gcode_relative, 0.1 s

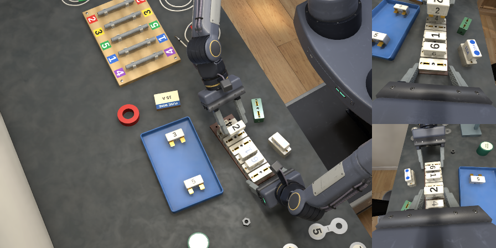R 494 1 95, -1 67 -74, 100 1 0, 49. L 490 146 19, 1 -72 -70, -100 -1 0, 75. Camera 948 614 1575, -21 -41 -89, -86 51 -3

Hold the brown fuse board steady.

T1 G91 G1 X0.0 Y0.0 Z0.0 A0.0 B0.0 C0.0 S39.1
T2 G91 G1 X0.0 Y0.0 Z0.0 A0.0 B0.0 C0.0 S64.6
